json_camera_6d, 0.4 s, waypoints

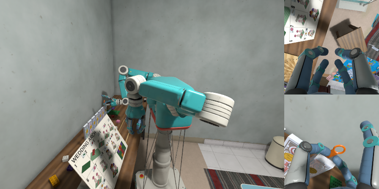R -349 81 1208, -98 8 17, 14 -32 94, 10, tips 0 -12 111, 75 0 122, 0 12 111, -94 0 109. L -32 160 597, -3 94 33, 52 -27 81, 23, tips 0 18 123, 18 0 123, 0 -18 123, -18 0 123. Base. Camera 710, 3 -94 -33
{"right": {"position": [-0.349, 0.081, 1.208], "rotation": [-0.126, -0.944, -0.306, 0.141, -0.322, 0.936], "gripper": 0.010, "thumb": [0.000, -0.012, 0.111], "index": [0.075, 0.000, 0.122], "middle": [0.000, 0.012, 0.111], "ring": [-0.094, 0.000, 0.109]}, "left": {"position": [-0.032, 0.160, 0.597], "rotation": [-0.852, -0.197, 0.485, 0.523, -0.267, 0.810], "gripper": 0.023, "thumb": [0.000, 0.018, 0.123], "index": [0.018, 0.000, 0.123], "middle": [0.000, -0.018, 0.123], "ring": [-0.018, 0.000, 0.123]}, "base": [0.000, 0.000, 0.000]}

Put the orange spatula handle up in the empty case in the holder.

{"right": {"position": [-0.354, 0.019, 1.187], "rotation": [-0.169, -0.941, -0.294, 0.142, -0.319, 0.937], "gripper": 0.000, "thumb": [0.000, -0.004, 0.105], "index": [0.075, 0.000, 0.122], "middle": [0.000, 0.001, 0.103], "ring": [-0.094, 0.000, 0.109]}, "left": {"position": [-0.032, 0.160, 0.597], "rotation": [-0.852, -0.197, 0.485, 0.523, -0.267, 0.810], "gripper": 0.023, "thumb": [0.000, 0.019, 0.123], "index": [0.018, 0.000, 0.124], "middle": [0.000, -0.018, 0.123], "ring": [-0.018, 0.000, 0.123]}, "base": [0.000, 0.000, 0.001]}
